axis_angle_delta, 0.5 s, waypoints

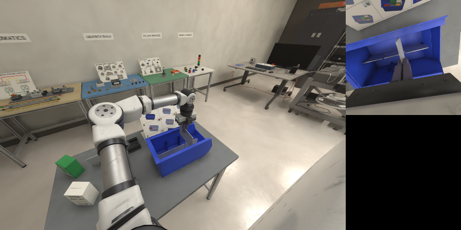R 663 -343 202, -1 1 -100, -3 -100 -1, 2. Base. Head -28 36. Camera 247 -41 685, 71 -38 -59, -47 -88 0

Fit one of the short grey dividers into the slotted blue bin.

position: 0.1 0.1 -5.1; rotation: 0.01 -0.03 1.00 1.2; gripper: 0.0
